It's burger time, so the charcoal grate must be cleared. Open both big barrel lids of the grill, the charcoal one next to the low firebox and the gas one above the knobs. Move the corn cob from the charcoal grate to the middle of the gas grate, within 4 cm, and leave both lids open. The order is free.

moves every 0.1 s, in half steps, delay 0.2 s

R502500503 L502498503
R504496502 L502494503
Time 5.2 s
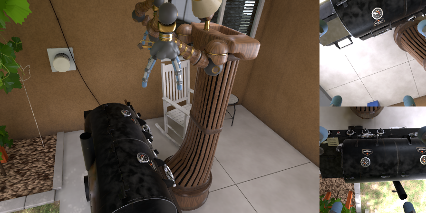C532 R501610628502600494455496411195t500390679i609500679m500609679r391500679e463579720 L509608482500600500435500576195t500610679i610500679m500390679r390500679e503580577

R504486502e497492499 L504486502e498490497
R504472502e497478499 L504472502e498476497
R504460502e497468499 L505460504e498466497
R504452502e498462497 L505452504e499462496
R502446503e498458497 L504446502e501458494
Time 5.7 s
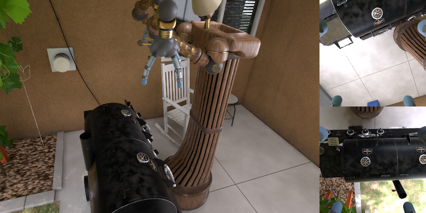C532 R501606628502600494455496411195t500390679i609500679m500609679r391500679e463576720 L509604482500600500435500576195t500610679i610500679m500390679r390500679e503577576

R502452503e497460499 L502450503e499460496
R504456502e497462499 L502454503e499462496
R502460503e496466498 L501460502e498464497
R502456503e496464498 L503456501e499462496
R504456502e497462499 L504456502e498462497
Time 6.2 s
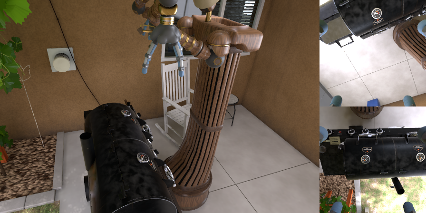C532 R501593628502600494455496411195t500390679i609500679m500609679r391500679e463564720 L509590482500600500435500576195t500610679i610500679m500390679r390500679e503565576

R504458502e497462499 L505456504e499462498
R504462502e497466499 L505460504e499464498
R504462502e497468499 L502462503e498466497
R502460503e496468498 L502460503e498466497
R502460503e496466498 L502458503e498464497
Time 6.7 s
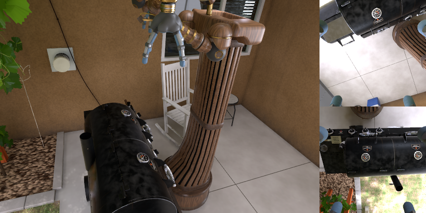C532 R501583627502600494455496411195t500390679i609500679m500609679r391500679e463552720 L509580482500600500435500576195t500610679i610500679m500390679r390500679e503554576

R502460503e496466501 L504460502e498464497
R504466502e496468501 L504466502e496468498
R504478502e494478502 L504478502e494478499
hold
hold
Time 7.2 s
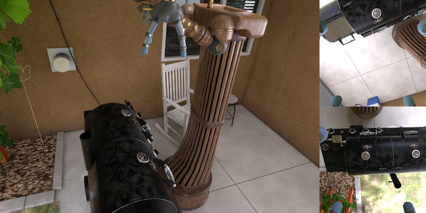C532 R501572627502600494455496411195t500390679i609500679m500609679r391500679e463542720 L509570482500600500435500576195t500610679i610500679m500390679r390500679e503543576

hold
L502496503
hold
R503500508498498501500t500503500i497500500m500497500r503500500 L504502502497500499500t500497500i496500500m500504500r504500500
R490506525488490503500t500509500i491500500m500491500r509500500 L502522496489496498500t500491500i491500500m500509500r509500500
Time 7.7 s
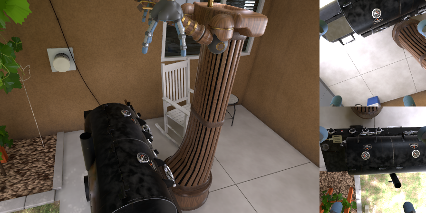C532 R501572627502600494455496411195t500390679i609500679m500609679r391500679e463540720 L509569482500600500435500576195t500610679i610500679m500390679r390500679e502542576

R474514544476484504500t500512500i488500500m500488500r512500500 L496544491482494495500t500488500i488500500m500512500r512500500
R457524555469480504500t500510500i489500500m500489500r511500500e474602591 L492558491478492493500t500490500i489500500m500511500r511500500e468562531
R449532557466478503500t500507500i489500500m500489500r511500500e483612606 L488562493477492494500t500493500i489500500m500511500r511500500
R448540548466482503500t500505500i489500500m500489500r511500500e490622598 L491562489475494495500t500495500i489500500m500511500r511500500
R452544536466486503500t500505500i489500500m500489500r511500500e494636578 L497560485477494494500t500495500i489500500m500511500r511500500
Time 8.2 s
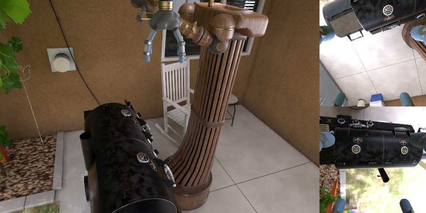C532 R494576635501597476467477408172t500404679i595500679m500595679r405500679e459554734 L508580478504599487431512572172t500596679i595500679m500405679r405500679e498551581

R457546526469486504500t500506500i489500500m500489500r511500500e499644565 L502562482477494494500t500494500i489500500m500511500r511500500
R458550516472490504500t500508500i489500500m500489500r511500500e508646557 L502566477478496495500t500492500i489500500m500511500r511500500e485548517
R456558505472494504500t500508500i489500500m500489500r511500500e519648547 L502570475478496495500t500491500i489500500m500511500r511500500e481588529
R453564502472496504500t500509500i489500500m500489500r511500500 L504574476475496495500t500491500i488500500m500512500r512500500e479610523
R450568500472500504500t500509500i489500500m500489500r511500500 L501578476475496495500t500491500i488500500m500512500r512500500e485606529
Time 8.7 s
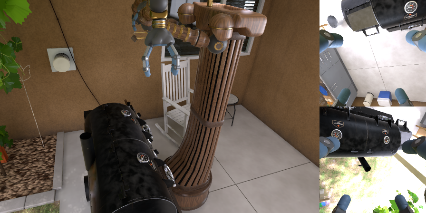C532 R479589643504585447480449416144t500414679i578500679m500578679r422500679e459590756 L506597473510594468429529564144t500586679i578500679m500422679r422500679e491568591

R446572495473504506500t500509500i488500500m500488500r512500500 L499580477475498495500t500491500i488500500m500512500r512500500e493598529
R447578489474508508500t500509500i489500500m500489500r511500500 L502586475475500495500t500491500i490500500m500510500r510500500
R448584479476512506500t500509500i495500500m500495500r505500500 L505594471473500496500t500491500i495500500m500505500r505500500e504612524
R448592467478518507500t500511500i496500500m500496500r504500500 L509604466473502496500t500488500i496500500m500504500r504500500e510618527
R445598457481522508500t500502499 L511610462473504496500t500498500i498500500m500502500r502500500e518622524
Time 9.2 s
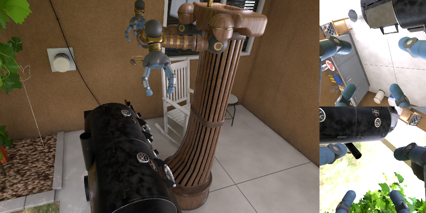C532 R464609640499568427482428433113t500429679i561500679m500562679r439500679e470631763 L506619466516583447430547553113t500571679i561500679m500439679r439500679e488596598

R443602449484526505500t500505499i488500498m500488498r512500498 L513616458473506499500t500495499i489500498m500511498r511500498e528630520
R443604442489532502500t500502500i499500500m500499500r501500500 L515618454475510498500t500498500i499500500m500501500r501500500e535630518
R445606438494538502500t500505500r498500500 L517620453476512496500t500495500e543626510
R446604435496542501500t500501500i502500500m500502500r498500500 L519618452477514498500t500496500e550622503
R448602431496546498500t500503500i502500500m500502500r498500500 L520618454480518499500e555618497
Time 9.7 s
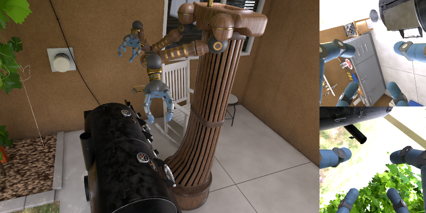C532 R447636628479555420471418451098t500437679i555500679m500555679r445500679e488666756 L508649454515567428434561543098t500562679i556500679m500445679r445500679e493629604

R452600431495550496500 L523614454484520498500
R459594434494554494500 L524608453487520499500
R467588438495558492500t500501500 L527602454490522499500
R479582447495562492500 L530600454493524497500
R490576459493562493500 L531598453494526494500
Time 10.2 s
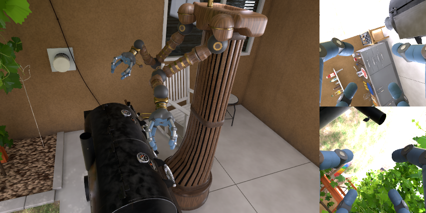C532 R431663611448553433450417473098t500441679i558500679m500558679r442500679e502687735 L513679441504554416442570542097t500559679i558500679m500442679r442500679e509660603

R502566475493560493500e537526421 L532592458496530493500e588582459
R511558488494556494500e525514436 L534584461496534493500e596578456
R515552497494552494500 L532578469496534493500e610580457
R522548505493546493500 L536570486497534492500e623578465
R529544507495542492500 L539558501497536492500e628568473
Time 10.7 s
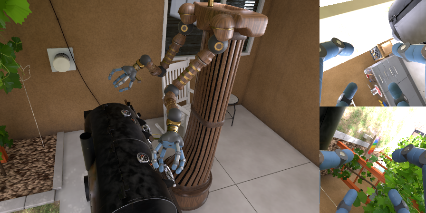C532 R429682603424555465439421508097t500441679i558500679m500558679r442500679e514697713 L521703428485550415459575551097t500559679i558500679m500442679r442500679e532684593

R531542511495540492500 L539552508497536492500
R535542513493538493500 L543552515499536491500
R544548516492536491500 L545548528500536493500
R550552518491534489500 L550542539501536494500
R555554519490534488500 L551538545504536495500
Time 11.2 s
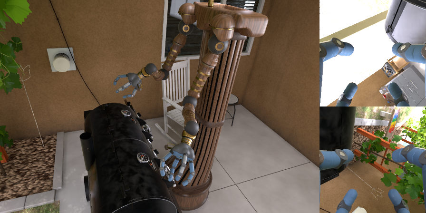C532 R437694606420560491441428537097t500441679i558500679m500558679r442500679e520699702 L530719429464550421483579559097t500559679i558500679m500442679r442500679e567701586

R559554521489530490500 L550540551508536495500
R562558522489526490500e548514497 L548544559512534497500e612502496
R564558525490524492500e555514500 L547546565513532498500e603496500
R572556530494524494500 L545548569514528500500
R578556532499522496500 L538550573516524502500
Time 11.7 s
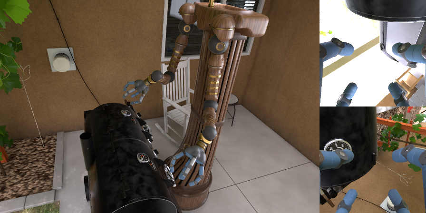C532 R453710611426567506449438559097t500441679i558500679m500558679r442500679e533703699 L542730442444556439505576565097t500559679i558500679m500442679r442500679e605706584

R582554530503518498500 L532554575516520502500
R582554523504510502500 L520560571514516503500
R579554518503506508500e617502507 L508564567511514502500
R570556519501500509500e613494519 L501562564511510502500
R557562522502490511500e611488535 L498558559509508503500
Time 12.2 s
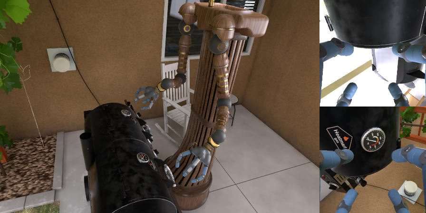C532 R474726618429568517458439567097t500441679i558500679m500558679r442500679e559706699 L550745460434561457516568572097t500559679i558500679m500442679r442500679e631702588

R549564528502484511500e607484543 L496554555508506502500
R546566527501484509500e582484552 L496554555508506502500
R541572526500482507500e552486557 L492552558507506503500
R536576522499480506500e543486555 L492556558507504503500
R530584521495480503500 L489560560507504503500
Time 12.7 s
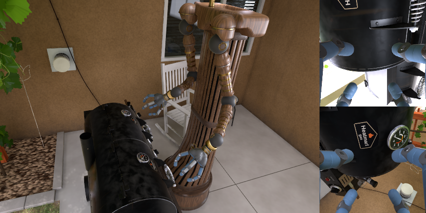C532 R489743624422561510457434562097t500441679i558500679m500558679r442500679e588703709 L549761476430563466519563575097t500559679i558500679m500442679r442500679e640699593

R526604514490480499500 L486568569508504502500
R523616509488480496500 L484572575508502502500
R521614510490480495500 L482570571508502502500
R518602512491480494500 L483562566
R517588511493482493500 L485552558504500499500
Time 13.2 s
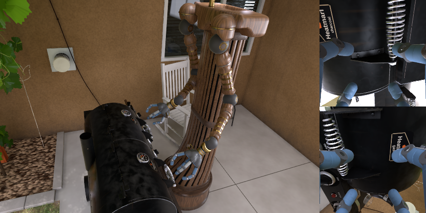C532 R496770627421561491446438557097t500441679i558500679m500558679r442500679e598700721 L545779494428563472520558579097t500559679i558500679m500442679r442500679e644698598

R513572508493486493500 L490542550504500499500
R508558505493488493500 L491534542504500499500
R504544502494490494500 L495526532504500499500
R502522503 L497512517
L499502506
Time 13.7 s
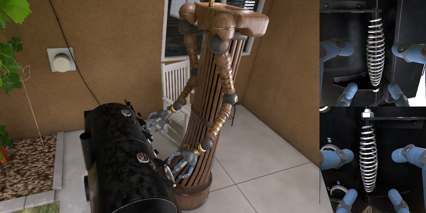C532 R500791628426563476435445553097t500441679i558500679m500558679r442500679e598699725 L541792507428564474520555581097t500559679i558500679m500442679r442500679e644698601

hold
L499498503
hold
hold
L501496504
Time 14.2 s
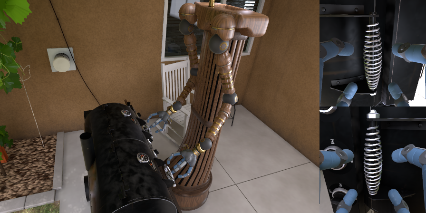C532 R500793628427564475434445552097t500441679i558500679m500558679r442500679e597699725 L541793508428564475520554582097t500559679i558500679m500442679r442500679e644698601

R498500504 L499496506
hold
hold
R489508498t500501500i499500500m500499500r501500500 L489508498t500499500i498500500m500502500r502500500
R478518493t500505500i495500500m500495500r505500500 L478518493t500495500i495500500m500505500r505500500
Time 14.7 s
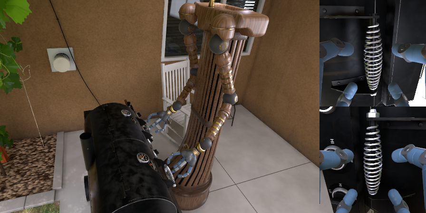C532 R500793628427564475434446552097t500441679i558500679m500558679r442500679e597699725 L541793509428564475520554582097t500559679i558500679m500442679r442500679e644697601

R470524491 L470524491i495500500m500505500r505500500
R470526491t500505500i495500500m500495500r505500500 L470526491t500495500i495500500m500505500r505500500
R473524491t500505500i495500500m500495500r505500500 L473522491t500495500i495500500m500505500r505500500
R477520494t500505500i495500500m500495500r505500500 L478518493t500495500i495500500m500505500r505500500
R483514497t500505500i495500500m500495500r505500500 L485514495t500495500i495500500m500505500r505500500
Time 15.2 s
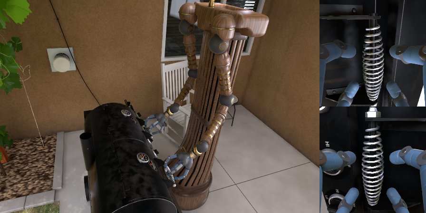C532 R493799626427564475435445552086t500447679i553500679m500553679r447500679e592702721 L535798506427564475520554582086t500553679i553500679m500447679r447500679e638700598

R490510499t500505500i495500500m500495500r505500500 L488508500t500495500i495500500m500505500r505500500
R496506501t500505500i495500500m500495500r505500500 L494504502t500495500i495500500m500505500r505500500
R498502501t500505500i495500500m500495500r505500500 L498502501t500495500i495500500m500505500r505500500
R498500501t500505500i495500500m500495500r505500500 L498500501t500495500i495500500m500505500r505500500
Rt500505500i495500500m500495500r505500500 Lt500495500i495500500m500505500r505500500
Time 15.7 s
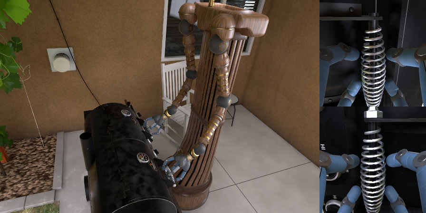C532 R490802625427564475434445552070t500455679i545500679m500545679r455500679e587703718 L531802505428564475520554582070t500545679i545500679m500455679r455500679e632702596

R498500501t500505500i495500500m500495500r505500500 L498498501t500495500i495500500m500505500r505500500
Rt500505500i495500500m500495500r505500500 Lt500495500i495500500m500505500r505500500
R499500503t500504500i495500500m500495500r505500500 Lt500495500i495500500m500505500r505500500
Rt500505500i495500500m500495500r505500500 L501498502t500501500i494500500m500505500r506500500
Rt500499500i495500500m500495500r505500500 Li494500500m500506500r501500500
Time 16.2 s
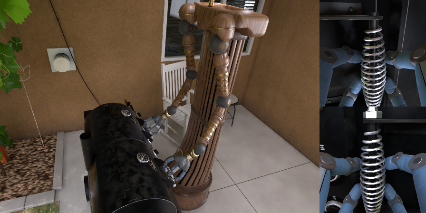C532 R489802624427564475434446552055t500463679i538500679m500538679r462500679e587703718 L530802505428564475520554582056t500538679i538500679m500462679r462500679e631702596

Ri500500499m500500499r505500500 Lt500498499i498500499m500502499r502500499
Rt500510496i487500494m500487494r512500495 Lt500487495i486500493m500514493r515499493
R499500503t500520492i474500487m500474487r525500487 L499500503t500478491i474500486m500526486r529499486
Rt500526487i464500480m499465480r534501479 Lt500474488i466501480m499534480r536499480
Ri468497482m497469482r531503482 Lt500478489i470503482m497531482r531497482
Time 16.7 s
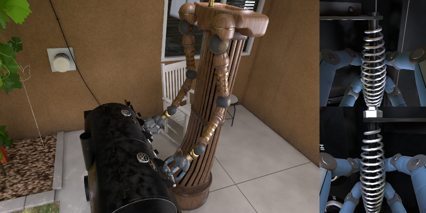C532 R489803624427564475434446552047t500466678i533501678m501533678r468499678e586703718 L530803505428564475520554582047t500535678i532499678m501468678r466501678e631702596

R507492503t500520489i473494484m494474485r526506485 L507490503i474506485m494526485r527494485
Ri477492486r523508486 L510488505i477508486r524492485
Ri477491486m492477486r523509486 Li478508487m492522487r524491486
Ri476495485m495476485r524505485 L510488505i477505486m496523486r525495485
L510486505
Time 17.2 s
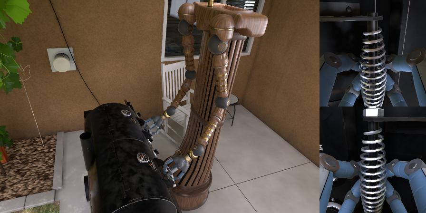C532 R487804624427564475434445552034t500472676i525505675m505525675r475495675e586704718 L529804504428565475521554582033t500529676i524495674m504476675r475505675e630703596

R512482504 L510478505
R512470504 L513468506
R518456505 L517454508
R522440507 L521440510
R524428508 L523428509e544484512
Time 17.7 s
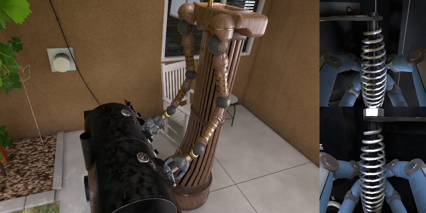C532 R488803624428565476434445551034t500471676i525505675m505525675r475494675e587703718 L530802504428565475521554582033t500529676i524496674m505476675r475506675e631702596

R527404509 L525404510
R526396507 L524394511
R520392506 L520390509
R518390505i482497488m498482488r519507488e521488525 L517390508
R515382505 L514386507
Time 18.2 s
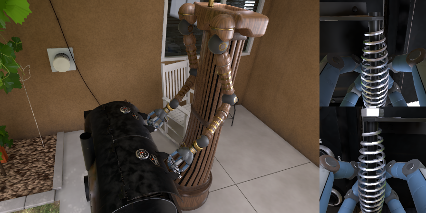C532 R493787626428565475433445551027t500473675i520503673m502520672r479493673e596700725 L535786506428565475521554581026t500528676i518498672m503482672r480507673e643698601

R513382506t500514493i487498492m499487492r516506490 L513384506t500486493i488501492m498512492r516493490
R508380505 L509380503
R502380503 L503378501
R499382503 L498380501t500486494i486500492m500514492r516495491
R494382502t500514493i487500492m500487492r515505491 L494380499
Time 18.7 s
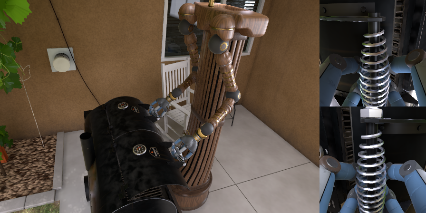C532 R496757627427564475434445551015t500478673i513500669m500513669r486495670e602696732 L538757507428564475521554581016t500523673i513500669m500487669r486505670e651694607

R490382499e481510489 L489380498
R484382498e470514484 L482382495t500487494i487499492m501513492r514495491
R479384497 L478384493t500486494i486499491m501514491r514495491
R472386494t500512495i487501491m501486491 L473384491
R470390494 L469386489t500487494i486499491m501514491r514496492
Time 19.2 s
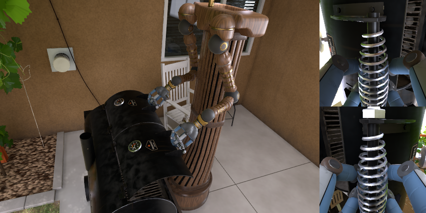C532 R492729625427564475434445551009t500482671i511499669m499511669r490496668e600697731 L533729506428564475520554581010t500519672i510501670m499490670r490504669e649695606

R466392491i488501492m501487492r512504493 L465388490
R460394490 L459392489t500486493i486498491m501515491r514496491
R457398490t500512494i487502492m502487492r513504493 L455396486i485498490m501515490r515496490
R455404489498502497500t500513494m501486491r513504492 L452400486
R455414489 L454410487502500499500t500486492m501515489
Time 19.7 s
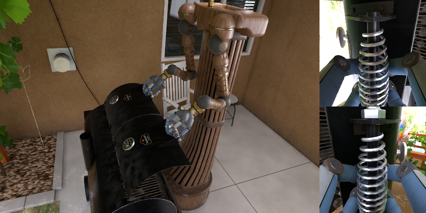C532 R481704621427564475434445551007t500483672i509498669m499510669r491496669e587703719 L522704502428564475520555581007t500517673i509502670m499491670r491504669e633702597

R457422490498502494500t500513493i486501490r513504491 L456420488502500496500i484498489
R464434492500500493500 L462430489502498496500
R471444495 L468440492502498496500
R489462502498502497500 L487458499
R504478507t500514492i485502490m501484490r514504491 Lt500485492i484498489m501516489
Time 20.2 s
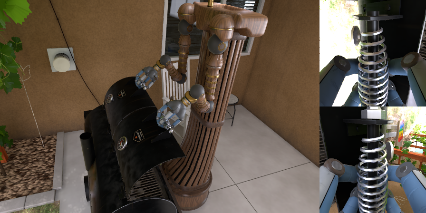C532 R467686617429566476432446550006t500483673i509498670m499509670r492496669e562707703 L509687497429566475522554582006t500517673i509502670m499491670r492504670e600706587

L510482508503500501500r515496490
hold
R504498507t500511494i488501492m501488492r511503493 L503494505t500488494i487498492m501512492r512497493
R495490503498500497500t500504498i496500497m500496497r504501497 L494488502503500498500t500496497i495499497m500504497r504499497
R483478499498500494500t500499500i501500500m500501500r499500500 L482474498504500495500t500501500i501500500m500499500r499500500
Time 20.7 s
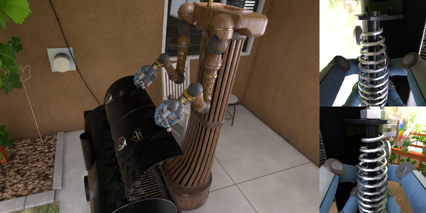C532 R465685616429567476433446551006t500483674i509498670m499509671r492496670e557707701 L507685496430567475522553582006t500517674i509502671m499491671r492504670e592706585

R461460492499500491500t500500499i502501500m500502500r499501500 L460456490504500495500t500500499
R447448485501502487500t500501498i502501500m501502500r499502499 L442446488506500491500t500499498i502499500m501498500r499498499
R428440478503502486500t500502498i502501500m501503500r499503499 L424438483507500488500t500497498i502499500m501498500r499497499e347454449
R418438473502500484500t500498498i509501502m501509502r493504501 L412434479506500487500t500501498i509499502m501491502r493496501e352442442
R413438473502500482500t500489500i520501505m501520505r480505505 L410434475506500484500t500510500i520499505m501480505r480495504
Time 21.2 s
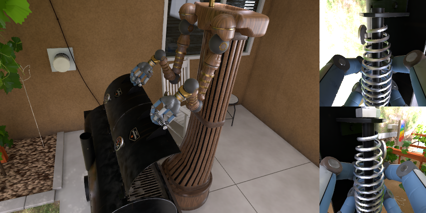C532 R457677613431569477431448550016t500476676i511498671m499511671r487493671e544705694 L499677493432569476523551583017t500525677i511503671m499489671r487507671e575703581

R413442473502502482500t500480501i527501506m501526506r468506506 L408440476506500484500t500519501i527499506m501473506r468494506
R411448474503502483500t500475501i528501506m501528506r462507505 L408446476506498484500t500525500i528499505m501472505r462493504
R410454473503500483500t500475500i524501504m500524504r462507502 L408450476506498484500t500525499i525499503m500475503r461493501
R410460473502500482500t500482499i516501502m500516502r471506500 L405454476506500484500t500518498r470495499
R410466473502502482500r483504499 L405462476506500484500i509499501m500491501r482497499e409414466
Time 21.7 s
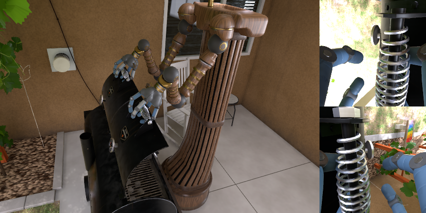C532 R433664605440577480425454548077t500445678i542499678m500541678r449499678e511691678 L475664485441578479529545584077t500555678i541501678m500459677r450500678e543687567

R417474475503502483500t500505500i490500498m500489498r509498499 L412470479507498486500t500494500i489499498m500511498r508501500
R426478479502502484500t500521498i474500492m500474492r531497496 L420474483507498486500t500479499i474500493m500526493r532503497
R432482480502502484500t500530495i464500486m500464486r544497490 L427480483507498486500t500469495i463500486m500537486r545503491
R434484483500500486500t500529493i471500487m500471487r536500490 L434482483506498487500t500472494i471500487m500529487r536501490
R446486487500500488500t500519496i484500495m500484495r518501496 L448482486505498490500t500481495i484500494m500516494r519500495
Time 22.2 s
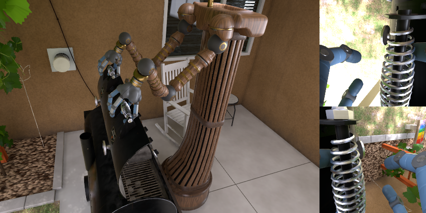C532 R410657597450585484420462547073t500441677i535500674m500534674r448500676e491673667 L451657477451585483535537586074t500559677i535500674m500465674r448499676e523668559

R464484492502500492500t500505501i499500504m500499504r507500500 L461484492503500493500t500495501i499500504m500501504r507500500
R479480497t500497503i505499505m499505505r499501502 L475478498501500497500t500503503i505501506m499495506r499499503
R486478500499500498500t500495502i507499504m498507504r496501502 L484476501t500505503i507501505m499493505r496499502
R491478501t500494501i508499503m499508503r495502501 L489476502t500506502i508501503m499492503r494499501
R494478502t500494501i506499502m499506502r495503501 L495472503t500506502i506501502m499494502r495498501
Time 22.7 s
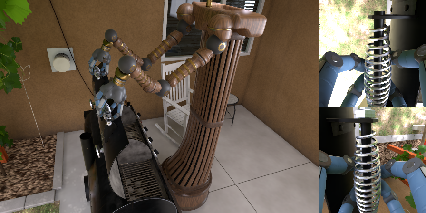C532 R395656592457589486417467546044t500458676i523501673m501522673r463499676e482661662 L437656472457589485536532588044t500541676i522499673m501478673r464501676e515656553

R496482501499500503500t500495501i504498501m498504501r497504500 L495474503499500503500t500505501i504501501m499496501r497497500
R496488501499500506500i503498501m498503501r497501500 L494484502498500504500t500504501i502502501m498499501r497496501
R494498502499500506500t500501501i517498502m498517502r497500501 L493496500496502505500t500499501i515502502m498485502r497500502
R494500502499498506500t500496501i523498501m497524501r491499501 L493498500497502507500t500503501i522503501m497478501r492501502
R496498501499498506500i522497500m496523500 L497494502499500506500t500505500i523504499m496477499r492501500
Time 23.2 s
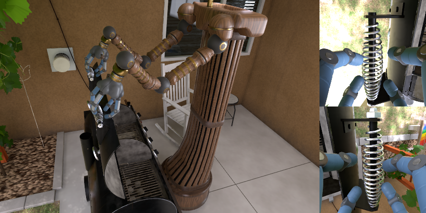C532 R392650591454587484419466547067t500450678i537502678m503537678r454501678e480656660 L433650471455588484535534587066t500550679i536497679m503464679r455499678e513651552

R501498502501500504500t500489502i509499500m499509500r490497502 L499494503499500506500t500512501i512501499m499489499r490502500
R501496502499500506500i500500501m500499500r491497502 L501494504t500514502i502500500m500498500r490503501
R496494501499500506500i496501500r493498501 L495492503499502506500i497499501m501503501r492502501
R491492501499500506500t500500501m501497500r499500500 L489490502497502507500t500501500r498500500
R489494502498500504500t500501500r502501500 L489490502496500505500t500497500m500502500r502500500
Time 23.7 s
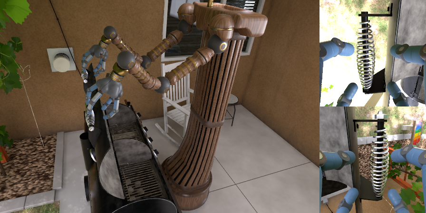C532 R390647590449584482421462547092t500445679i556500679m499556679r445499679e480656661 L431648470450585483533537587094t500556679i557501679m500443679r445500679e513651552

R493496504 Li499500500
hold
L503496505
hold
hold
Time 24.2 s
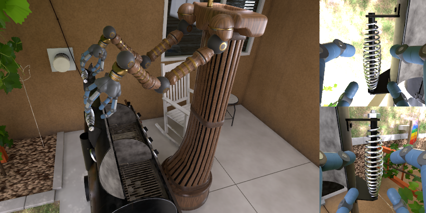C532 R387647589447583482421461548089t500446679i555500679m500554679r445500679e479656661 L429646470447583481532540586089t500554679i555500679m500446679r445500679e512651553

hold
hold
R503498505 L505496504
R506496506 L508496505
hold
